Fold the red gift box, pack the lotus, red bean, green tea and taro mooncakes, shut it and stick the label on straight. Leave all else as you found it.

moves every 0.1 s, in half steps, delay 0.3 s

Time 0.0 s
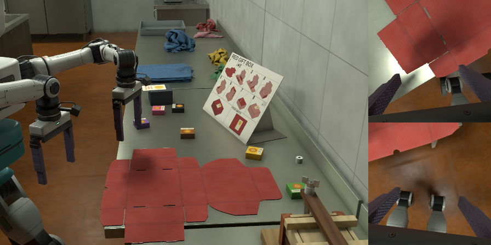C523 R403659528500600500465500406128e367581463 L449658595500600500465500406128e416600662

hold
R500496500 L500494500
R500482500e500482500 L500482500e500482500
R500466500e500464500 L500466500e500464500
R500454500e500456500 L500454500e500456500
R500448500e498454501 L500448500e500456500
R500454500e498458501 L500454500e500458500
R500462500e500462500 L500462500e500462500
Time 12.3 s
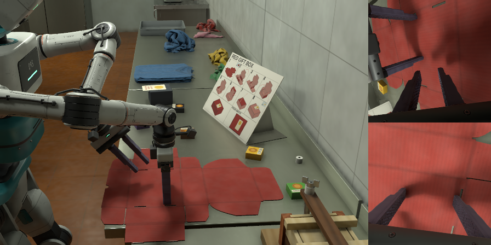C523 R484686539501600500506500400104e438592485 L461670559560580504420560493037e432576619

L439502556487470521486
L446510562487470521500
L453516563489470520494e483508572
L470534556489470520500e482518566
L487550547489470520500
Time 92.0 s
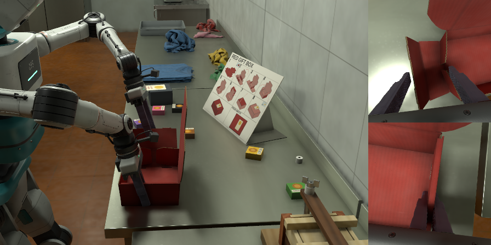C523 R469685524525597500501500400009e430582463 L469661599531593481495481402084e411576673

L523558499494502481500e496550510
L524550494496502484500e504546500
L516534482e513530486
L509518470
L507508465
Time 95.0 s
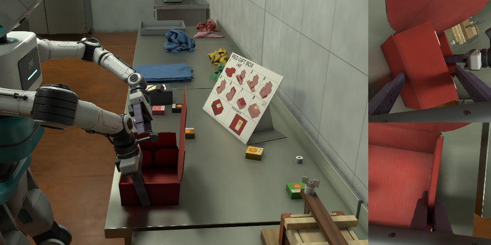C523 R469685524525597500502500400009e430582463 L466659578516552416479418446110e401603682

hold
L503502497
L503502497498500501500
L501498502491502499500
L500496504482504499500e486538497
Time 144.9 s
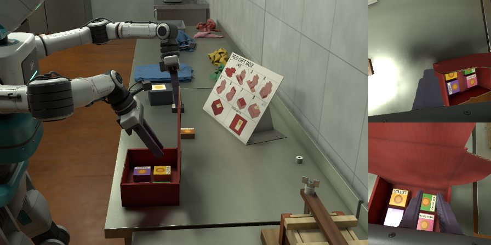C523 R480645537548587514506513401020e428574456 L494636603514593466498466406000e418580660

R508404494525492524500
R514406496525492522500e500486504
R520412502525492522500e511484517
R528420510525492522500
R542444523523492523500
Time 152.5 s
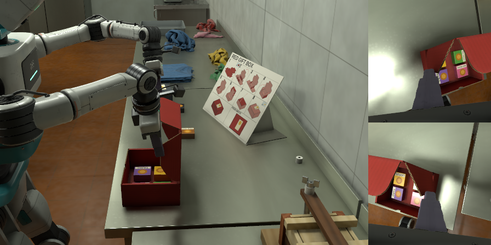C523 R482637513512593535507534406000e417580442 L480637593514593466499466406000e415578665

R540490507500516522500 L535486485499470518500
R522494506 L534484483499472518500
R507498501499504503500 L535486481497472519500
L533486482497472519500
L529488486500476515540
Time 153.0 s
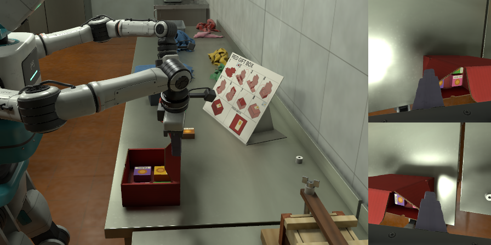C523 R494634510499594535489534407000e426578452 L489633594507594467525466409000e420577656

L517494493499486509540
L506498498501496502540
L501500502499500498540
L501500502499500498540
L501500502500500500540
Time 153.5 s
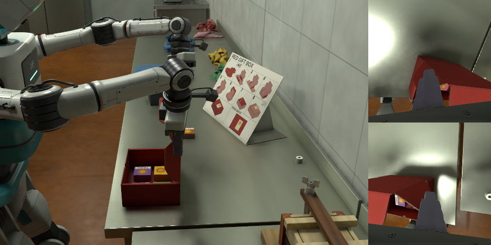C523 R494634510499594534488534407000e427578454 L496630590500594466546470417000e426577640

L502500499500500500540
L500500500500500500540
L500502500500500500540
L500502500500500500534
hold
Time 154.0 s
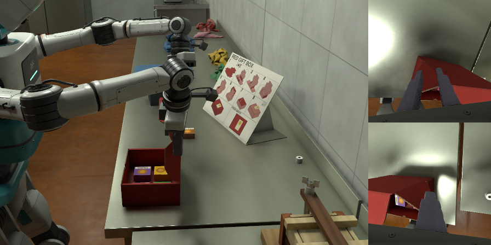C523 R494634510499594534489534407000e427578454 L496630590501594466546469417040e426577640

hold
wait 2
R498500512 L499500481
R497500523 L497500462e503492481
R496500528 L498500453
R496500528 L498498453
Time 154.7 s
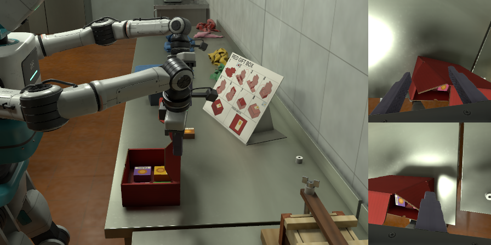C523 R494634510499594534489534407000e427578454 L496630590501594466546469417082e426577640

R497500534 L497500458
R495500539500498500500 L498500460
R494500542 L498500460
R493500540 L495500458
R496502528 L496500471
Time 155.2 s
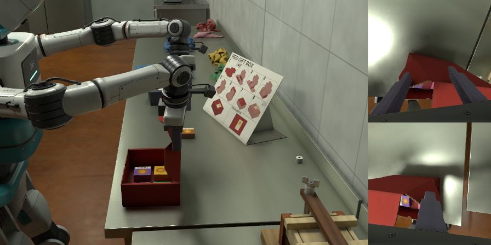C523 R493634517499594534489534407000e429578456 L495630579501594466546469417082e427576634

hold
hold
hold
R476510504e488498481 L476510495
R450522504e475502463 L451520492
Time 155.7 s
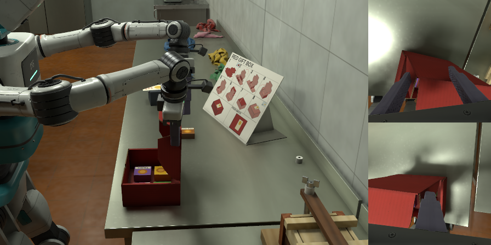C523 R492634524499594533489533406000e431577459 L495630572501594466546470416082e428576629

R434534502e467510453 L437530494
R431544501 L433538496
R434552502 L435548495e483508557
R439556500 L439554495
R447562498 L446560497
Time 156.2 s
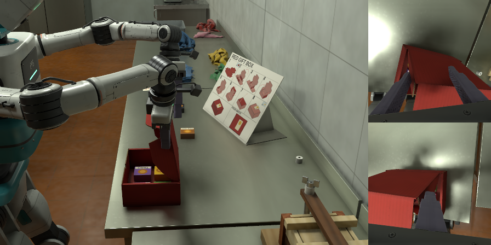C523 R483637524500594534489534406000e426578453 L486634571501594466546470416082e426576639

R456566499501500502500 L456566499
R468564501 L465568500501500502500
R477554497 L477558501
R490526476 L488532514
R500496459500502500510 L504512524
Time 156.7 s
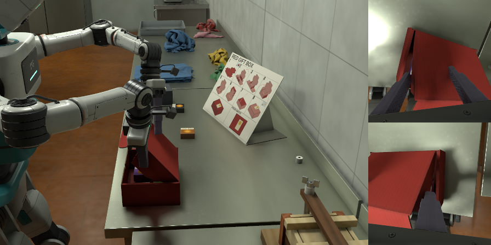C523 R468653524499594534489534406000e420584444 L471649570502594465546469417083e422581652

R501476462500514500500e470488476 L530506520502504499500e502500495
R497464477500526500522e472482479 L555508507501508497500e515504470
R496460486500534500500 L566512498503512497500
R495460489498536501512 L566514496502512495500
R494460492498536501500 L549520499500508496500
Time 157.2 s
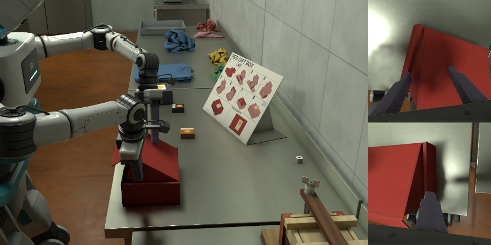C523 R465658518501594534485534407001e414586439 L470657573501594465545468416082e422584654

R494458492499536498511 L530526500
R494458492499536498500 L515530500
R494460492500536500512 L504530500
R495460493500536500500 L498524501
R497460493498534501509
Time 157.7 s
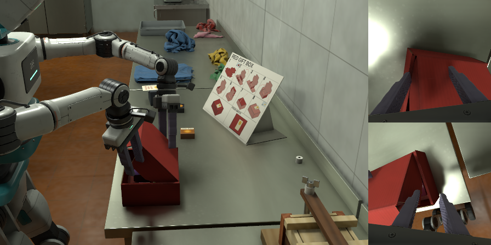C523 R464646515513594531455534417045e408582435 L485662573500594466537468413082e426590643

R498464494498532501500
R498470496500528500500 L498522501500502500500
R501482497500516500500
R501496497
hold
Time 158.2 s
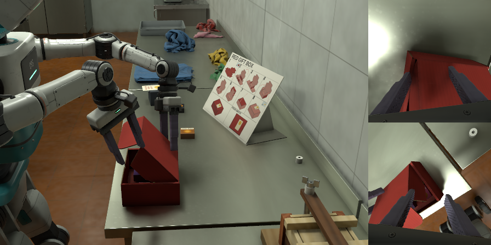C523 R462635512523594524431533436066e405579434 L485663573501594466537468413082e426591642

hold
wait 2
R504502500
R505502502
hold
hold
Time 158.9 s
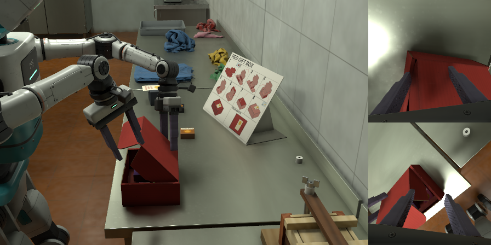C523 R461633512525594523426534441066e405578434 L485663573501594466537468413082e426591642

hold
R502496530498512505500e530476524
R504490561495522509500e560456550
R505484585494530511500
R503484594495534513500
R505488600495534513500
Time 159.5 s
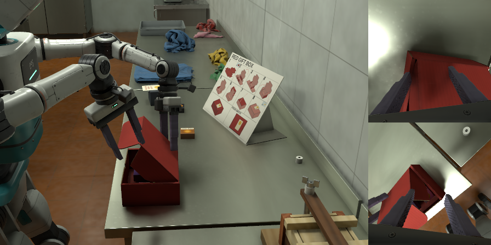C523 R461632515524595521424532444066e408576436 L485663573501594466537468413082e426591642

R506494602495536515500
R504498602494536516500e557468619
R503502599495534513500e544474618
R503504594496532510500e532484612
R503512584496528510500
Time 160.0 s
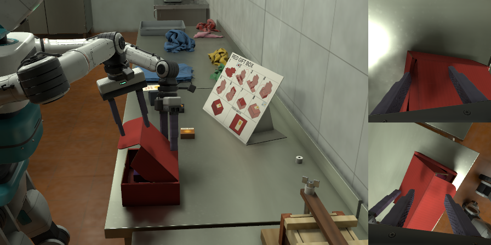C523 R462629537518598510408521466066e429564462 L485663573501594466537468413082e427591642

R503534553497518508500
R501556523499508503500
R496560506
R489554500503500497492
R491550499503500486500
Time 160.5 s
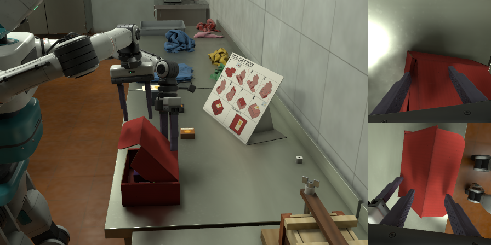C523 R462632563507600499400507495066e438562491 L485663573501594466537468413082e427591642

R493550499501500476484
R500538500500500470500
R509524501501500467494
R522520501501500478497e499494507
R530522500501500491500e501502508
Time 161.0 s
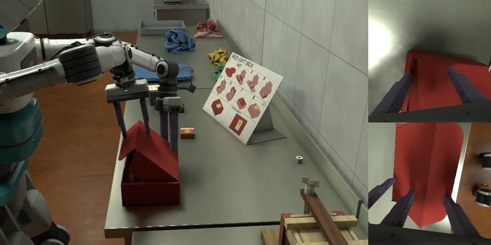C523 R460646564517599500402517497054e439566490 L485663573501594467537469413081e427591642

R526516500
R513510499499500498500
R502514499500500496500
R493524499500500494500
R487532499500500494500
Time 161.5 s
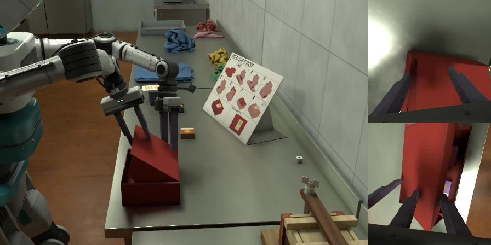C523 R463652564534594501406534497047e439564492 L485663573501594467537469412081e427591642

R485534500500500494500
R484530498
R482526499500500500496
R487518499498500501509
hold
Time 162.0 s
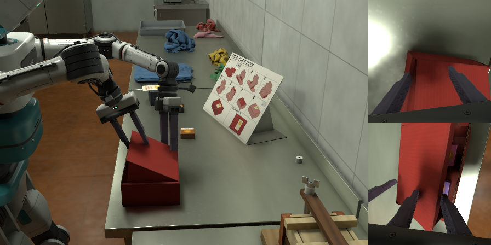C523 R461657564540592502409540497049e440566494 L485663573501594467537469412081e427591642

hold
hold
hold
R504502500501500502500
hold
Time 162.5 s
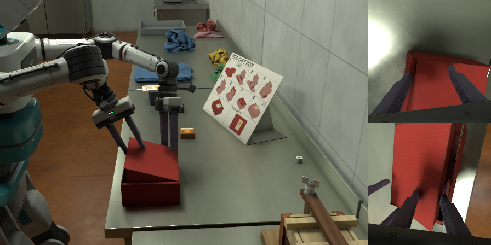C523 R458660564542591501409542497047e440567496 L485663573501594467537469412081e427590642

hold
R503502501 L503502501500500500500
hold
hold
hold
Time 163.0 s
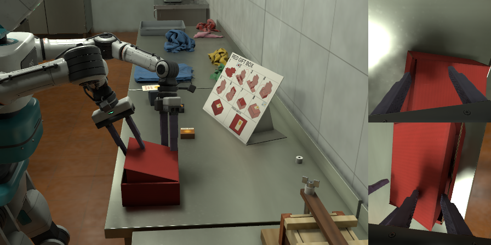C523 R458660564541591501409541497049e440567495 L485663573501594467537469412081e427591642

hold
R484510498499500498511
R469518498
R467532499500500511500
R478540500500500526500
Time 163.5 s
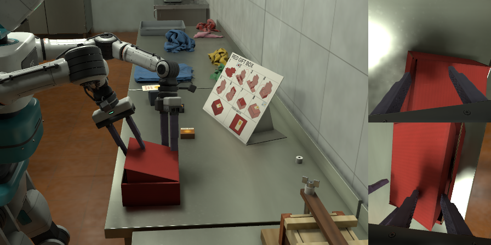C523 R458660564540591501409540497049e440567495 L486663573501594467537469412082e427590642

R491538499500500530500
R496534500500500526500
R497522499500500515500
hold
hold
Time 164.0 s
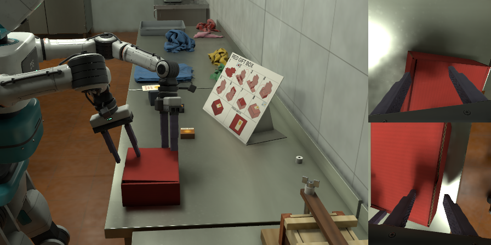C523 R452668564528596501404528497060e442573495 L486663573501594467537469412082e427590642

R499480498 L500476500
R499452498 L500454504500502500497
R505436491499500503500 L494454522503506497500
R510442478499500503493 L487472547508512494492
R528460453500500504500e486478447 L482486575514518492500e477474549
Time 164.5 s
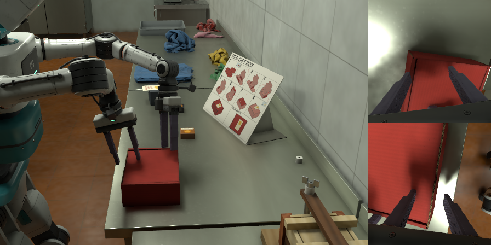C523 R452668563522598501402522497060e442574493 L486662573501594467537469412082e426590642

R543480427500500506486e482490427 L475496595519524488494e472474562
R550486414499500507500 L474498602521528487500e465482567
R550486407499500507489 L475498604521528487494e462482564
R552486407499500509500 L473500607521528487500e457484564
R552486407499500509494 L473500605521528487495e454484561
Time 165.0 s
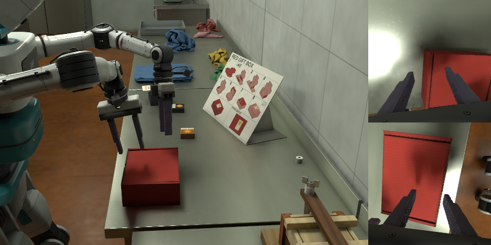C523 R457655553518598501402518497050e438567481 L482654589504597476522476406068e422583654

R552488408499500507500 L474500602521526489500
R551488411498500505495 L474498602521526489494
R545490420498500505500 L475498604521528487500
R534490438498500505500 L473500605521528487495
R518494466 L473500605521526487500e430498551
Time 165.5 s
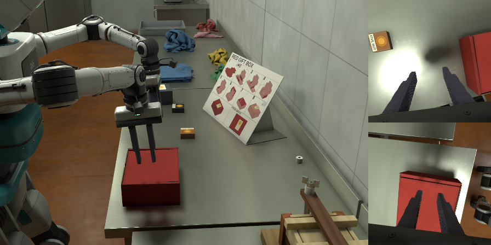C523 R472651528510599501401510496033e431570462 L474654618513599493494494400057e409579671

L475498604521526487497
L475500604521528487500
R500500500 L473502605519526488500
L473502605519526488500
L475502604521526487497
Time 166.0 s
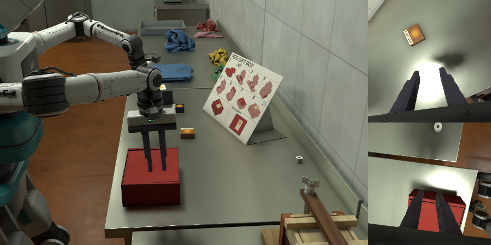C523 R479649514506600500400506496028e428572456 L467653647526596507469515406043e390579687

L473502605521526487500
L473502605521526487500
L475502604521526487500
L474504602521528487500
L474504602522528486500
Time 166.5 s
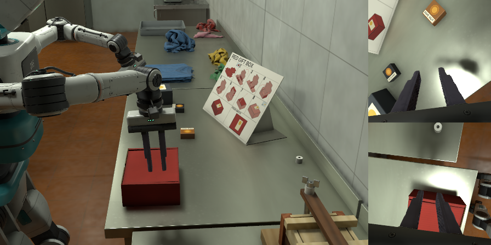C523 R479649514507600500400507496028e428572456 L459654676541590515450536422040e364586696

L475504604522528486500e419522489
L475502604520528485500e429524487
L474502602520528485500e444520487
L474504602521528487500e453514487
L474504602521528487500
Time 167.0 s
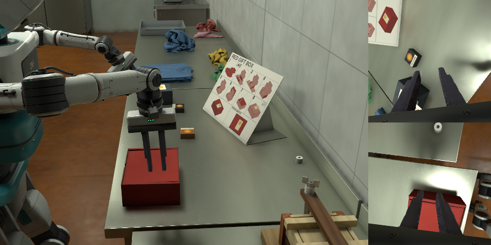C523 R479649514507600500400507496028e428572456 L452655704557580519438557446040e339592696

L475504600521526487500
L476504597521524487500
L483510583517520489500
L492522562514516492500
L505538537509510496500e528516505
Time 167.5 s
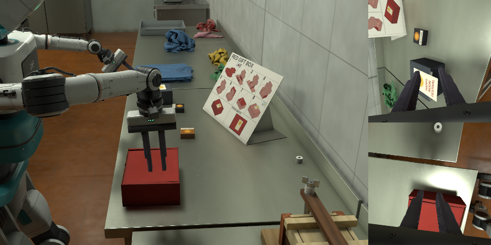C523 R479649514507600500400507496028e428572456 L445656733571569516436572474040e329596693

L513548516504504498500e534510508
L510536504
L504516500
hold
hold
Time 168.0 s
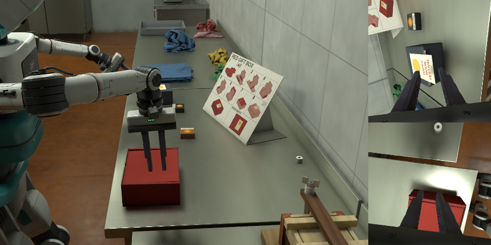C523 R479649514507600500400507496028e428572456 L444663747577562513439578489040e335600695

hold
hold
hold
R497498499
hold
R498500501
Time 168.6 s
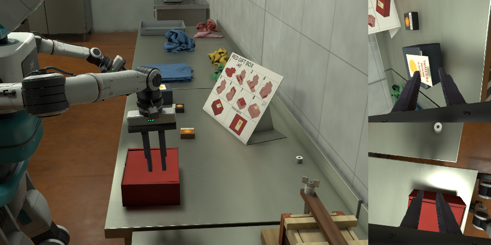C523 R479649514507600500400507496028e428572456 L444665748577562513439578489040e336599695

hold
R500500500
L504502500
L519508503e524484505
L530512505e549462514
L536510509
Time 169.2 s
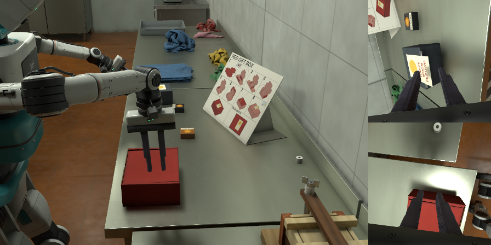C523 R479649514507600500400507496028e428572456 L444665747577562513439578489040e336599695

L533506506500500500480
L519494503
L503490501500500500460
L496486500
L496486500
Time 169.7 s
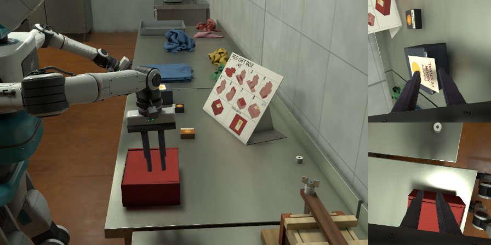C523 R479649514507600500400507496028e428571456 L452667749577562513439578490040e348592697

hold
hold
hold
L497498499
L495484498
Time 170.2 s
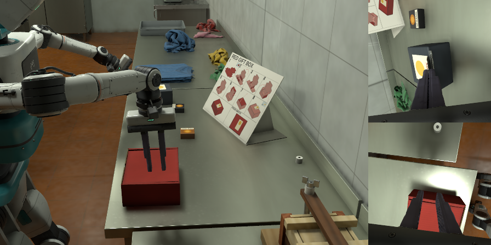C523 R479649514507600500400507496028e428571456 L452664749578562513439579490000e346593697

L492464497e474504500
L486438497e462504497
L483422496
L482420499
L487432499
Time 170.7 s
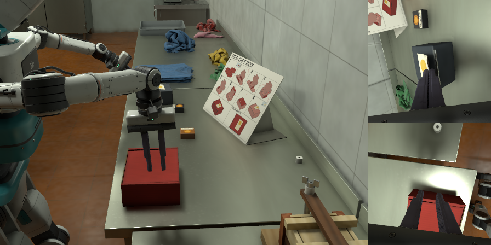C523 R479649514507600500400507496028e428571456 L451659748577562513439579490000e343593697

L491464499
hold
hold
hold
hold
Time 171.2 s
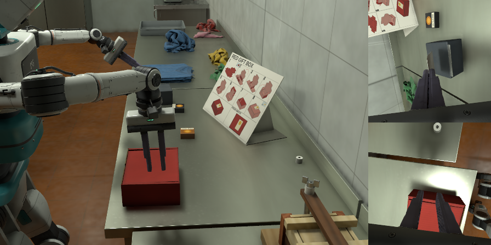C523 R479649514507600500400507496028e428571456 L447643748577562513439578489000e335594695

L509498470
L518496440
L526496417500502500500
L529494405
L531494400500502500500
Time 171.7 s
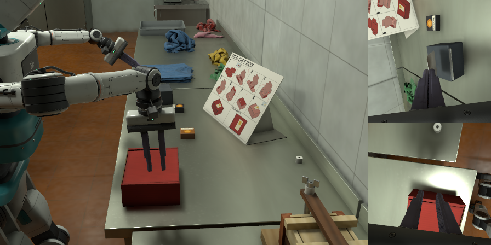C523 R479649514507600500400507496028e428571456 L449643744577562513439578490000e334595695

L533494397500502500500
L533494397
L531494398498502501500e517500504
L531494398498504501500e522502506
L533494397
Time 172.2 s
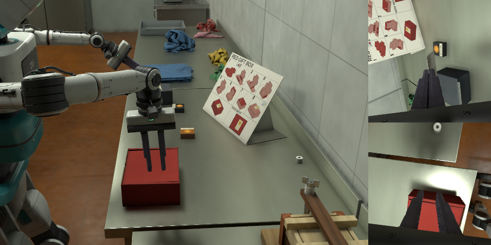C523 R479649514507600500400507496028e428571456 L457641717578562512439579491000e331593694

L533494397500502500500
L531494398500502500500
L531494398497502499500
L531496400497502499500
L531496398500504500500
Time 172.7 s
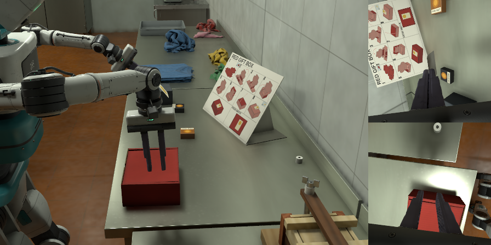C523 R479649514507600500400507496028e428572456 L466639689578562511438578492000e339592696

L530494396e581484496
L525494396e587478491
L519496396500502500500
L512498395
L507500393498502501500
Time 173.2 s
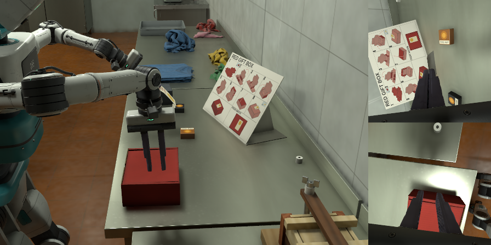C523 R479649514507600500400507496028e428571456 L474638660578562509439579494000e357589697

L502502393
L498504392500502500500
L494504394500504500500e593490448
L491504395e590488440
L490504394
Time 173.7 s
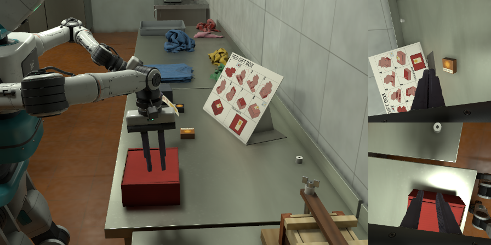C523 R479649514507600500400507496028e428572456 L476638631578562507438578494000e383585691

L490504394500502500500
L492504393500504500500
L492504393e573500406
L490504394e566500398
L490504394500504500500e554506401
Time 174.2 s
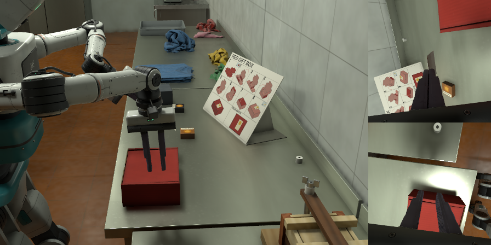C523 R479649514507600500400507496028e428572456 L474639601578562506438579496000e408584673

L490504394e544510399
L490504394e537508398
L490504394e528510397
L491504395500502500500e518506399
L490504411500504500500e509510414
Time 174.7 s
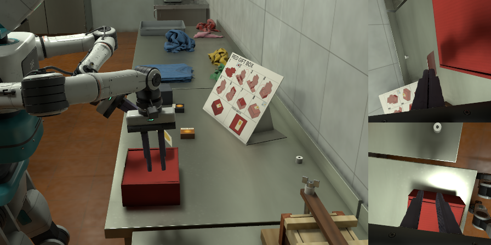C523 R479649514507600500400507496028e428571456 L471640572578562504438579497000e425585645

L493502431e503510436
L497500462e500502465
L499500487
hold
hold
